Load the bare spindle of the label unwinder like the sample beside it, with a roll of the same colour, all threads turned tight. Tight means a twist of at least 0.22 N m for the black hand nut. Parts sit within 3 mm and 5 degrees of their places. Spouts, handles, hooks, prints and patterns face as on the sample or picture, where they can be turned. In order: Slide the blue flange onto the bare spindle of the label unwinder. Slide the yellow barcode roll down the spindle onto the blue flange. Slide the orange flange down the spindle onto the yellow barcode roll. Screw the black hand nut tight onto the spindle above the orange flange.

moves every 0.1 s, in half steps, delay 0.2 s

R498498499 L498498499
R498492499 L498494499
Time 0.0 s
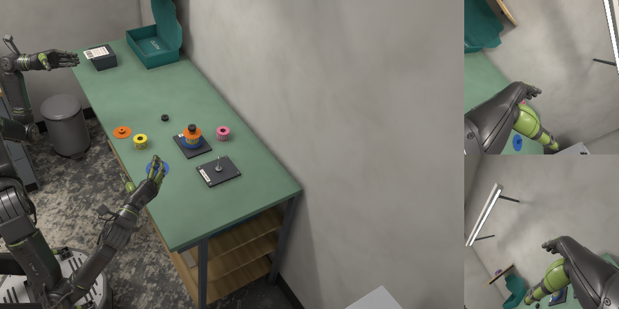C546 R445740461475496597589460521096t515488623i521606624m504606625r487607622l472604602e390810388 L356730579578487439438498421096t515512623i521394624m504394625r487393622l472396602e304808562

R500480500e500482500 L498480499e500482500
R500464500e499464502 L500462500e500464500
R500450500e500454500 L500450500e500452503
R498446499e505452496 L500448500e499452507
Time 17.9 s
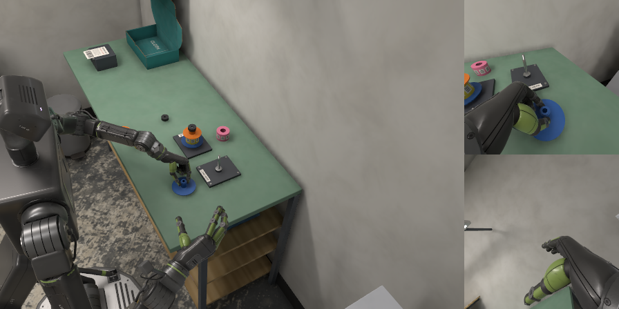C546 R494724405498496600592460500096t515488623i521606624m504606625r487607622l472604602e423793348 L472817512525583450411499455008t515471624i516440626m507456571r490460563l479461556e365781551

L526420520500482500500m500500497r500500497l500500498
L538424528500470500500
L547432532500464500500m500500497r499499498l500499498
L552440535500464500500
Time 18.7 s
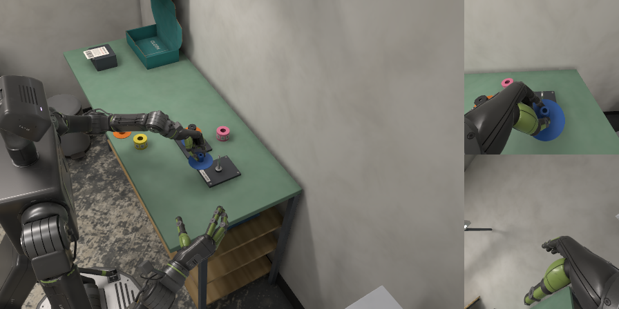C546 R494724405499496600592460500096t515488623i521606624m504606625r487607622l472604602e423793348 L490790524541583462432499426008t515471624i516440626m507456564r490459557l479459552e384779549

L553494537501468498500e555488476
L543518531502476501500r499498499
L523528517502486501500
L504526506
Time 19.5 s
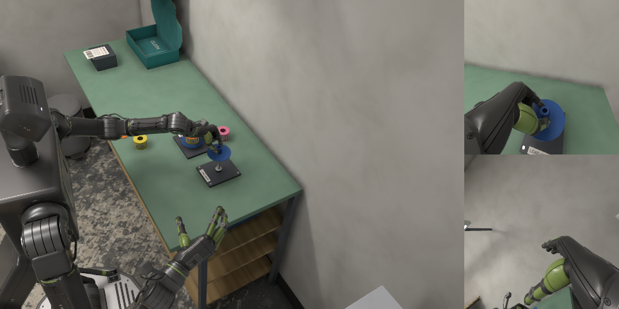C546 R494723405498496600592460500096t515488623i521606624m504606625r487607622l472604602e423793348 L506791534550583475456500410008t515471624i516440626m507455562r489457556l478458551e400777542

hold
L498504499501500498500
L500510500
L500514500
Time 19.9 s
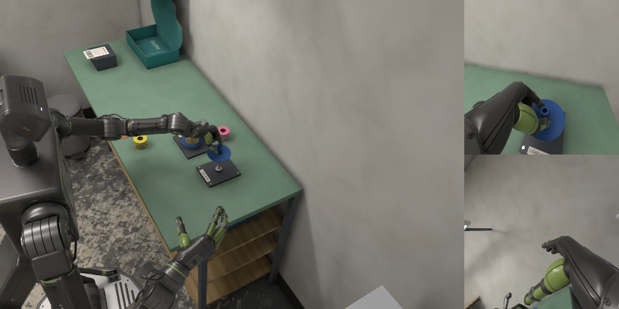C546 R494724405498496600592460500096t515488623i521606624m504606625r487607622l472604602e423793348 L506792534550583476456500410008t515471624i516440626m507455562r489457556l478458551e400777541

L498514499
L496520498
L497526501
L497532501
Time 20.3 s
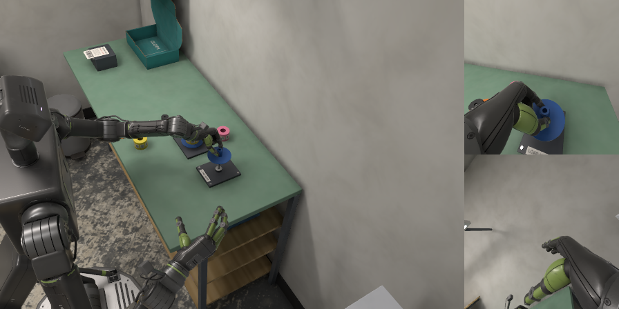C546 R494724405498496600592460500096t515488623i521606624m504606625r487607622l472604602e423793348 L506795534551583476456500410008t515471624i516440626m507455562r489457556l478458551e399779541

L497536501
L497538501t503482495
L497538501
L497538501
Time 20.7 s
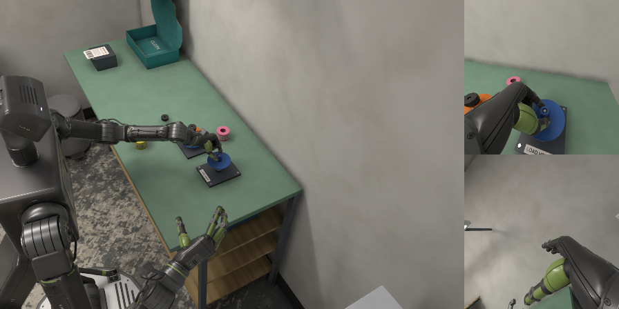C546 R494724405498496600592460500096t515488623i521606624m504606625r487607622l472604602e423793348 L506803534550583476456500410008t515471624i516440626m507455562r489457556l478458551e397781539

L497538501e494506495
L497530501e495504498
L497522501
L498514499
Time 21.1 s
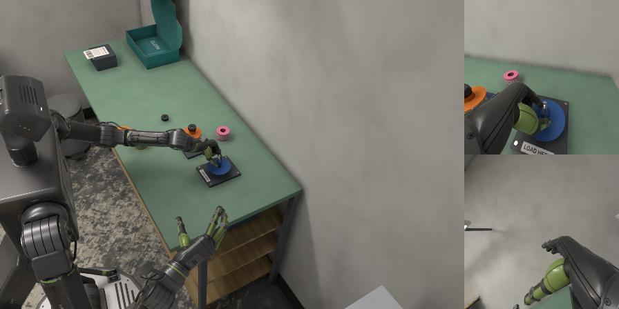C546 R494723405498496600592460500096t515488623i521606624m504606625r487607622l472604602e423793348 L506812534550583476456500410008t516471625i516440625m507455562r489457556l478458551e395784538

hold
L498502499
hold
hold
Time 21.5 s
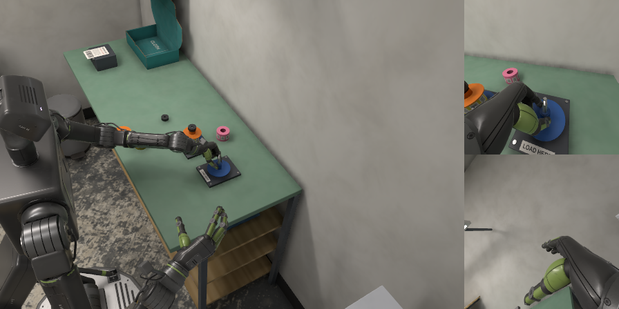C546 R494724405498496600592460500096t515488623i521606624m504606625r487607622l472604602e422793348 L506814534551583476456500410008t516471625i516440625m507455562r489457556l478458551e395784537

Lt501490498i502509498
Lt500499500i500500501
Lt500502500i500498500
L497502501500498500500t500504500i499496499
Lt499510500i499488499m500500502r500501502l500501501
Lt499509499i499488499m500503504r501504503l501503503
Lt499503500i500493500m499500507r500501505l501502505
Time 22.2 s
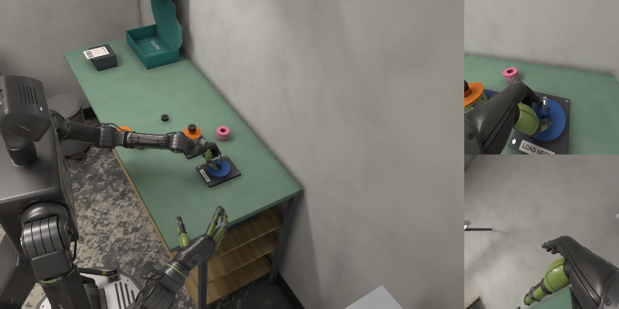C546 R494724405499496600592460500096t515488623i521606624m504606625r487607622l472604602e423793348 L506815534551583476457500410014t516475625i515436626m507455562r489457556l478458551e395784537

Lt500499500i500499500m499500506r500501503
Lt500498500m500500506r500499505l500500502
Lm500500502l500500502
L500490500t500511500i500489500m500500502r500499503
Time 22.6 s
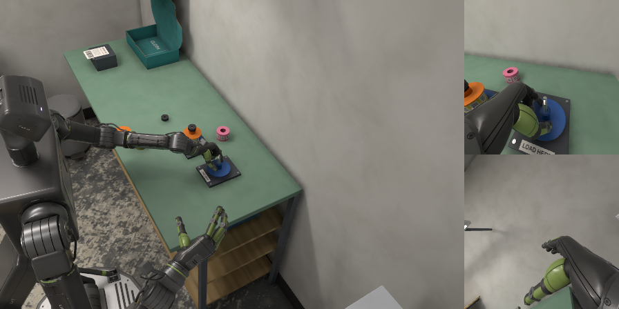C546 R494724405498496600592460500096t515488623i521606624m504606625r487607622l472604602e422793348 L506815534551583476457500410023t515480625i515427625m506456570r490459561l479461556e395785537

L498474499t500523500i500477500m500500502r500500502l500500502
L496452500t500523500i500477500m500500503
L489432504l501500502
L476422509r500501501e496476529
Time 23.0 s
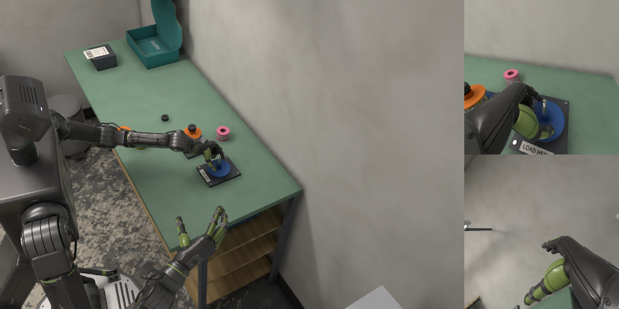C546 R494724405498496600592460500096t515488623i521606624m504606625r487607622l472604602e422793348 L506811534551583476457500410046t515495625i515410626m506456573r490459565l478461558e395784537

L453422521
L430438530
L415460534
L407476537
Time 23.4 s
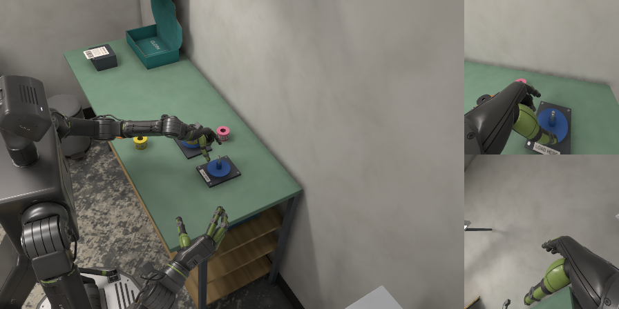C546 R494724405498496600592460500096t515488623i521606624m504606625r487607622l472604602e422793348 L499795537551583477457501410060t515504625i515402625m506456574r490460566l479461559e393780543

L404490538499502502500
L404498538e400474542
L404504538e394464540
L404504538
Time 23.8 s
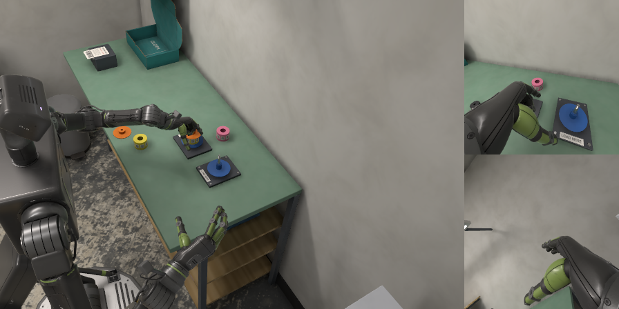C546 R494724405498496600592460500096t515488623i521606624m504606625r487607622l472604602e422793348 L479791545550583476457500410060t515504625i515402625m506456574r490460566l479461559e376778552

L403504540
L409502536
L418502531502500501500
L428502529e425378525
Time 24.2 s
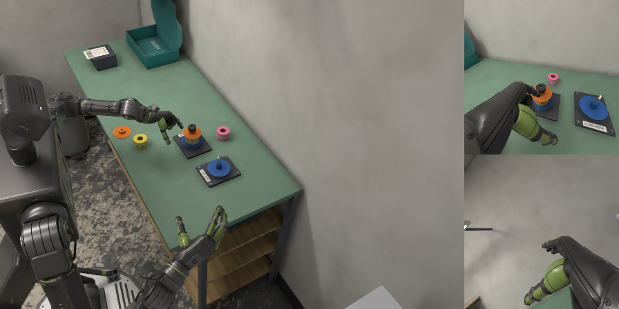C546 R494723406498496600592460500096t515488623i521606624m504606625r487607622l472604602e423793348 L458793554550583476457500410060t515504625i515402625m506456574r490460566l479461559e352768560

L444502521e448376523
L462502511500502500500e471426507
L471504507e470480493
L469504510e464516482
